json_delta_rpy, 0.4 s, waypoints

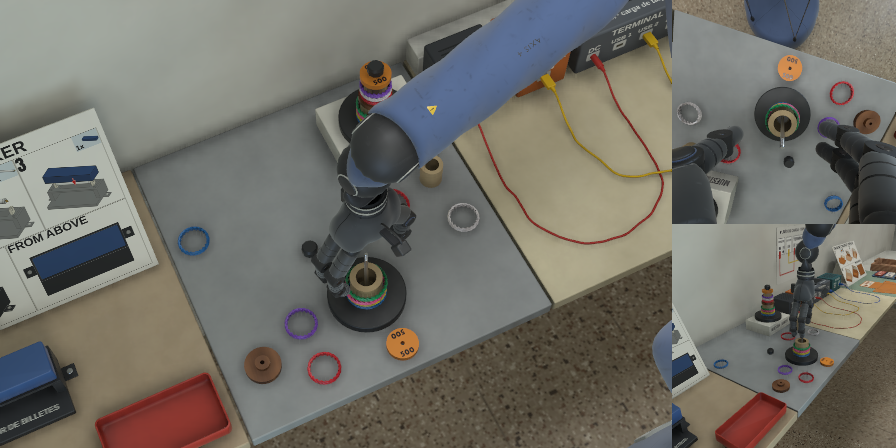R 632 47 136, 1 1 -100, 0 100 1, 98, tips 0 -65 177, 15 55 178, -15 55 178. Base. Camera 46 493 1584, 40 -27 -88, -61 -79 -3

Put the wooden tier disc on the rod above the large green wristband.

{"arm": {"position": {"x": -0.6, "y": 20.8, "z": 40.7}, "rotation": {"roll": -0.1, "pitch": 0.2, "yaw": 0.0}, "grip": 0.43, "thumb": {"thumb_x": 0.0, "thumb_y": 14.8, "thumb_z": -0.2}, "index": {"index_x": 0.0, "index_y": -21.0, "index_z": -18.1}, "middle": {"middle_x": 0.0, "middle_y": -21.2, "middle_z": -18.2}}, "base": {"forward": -0.2, "left": 0.0, "turn_left": 0.0}}
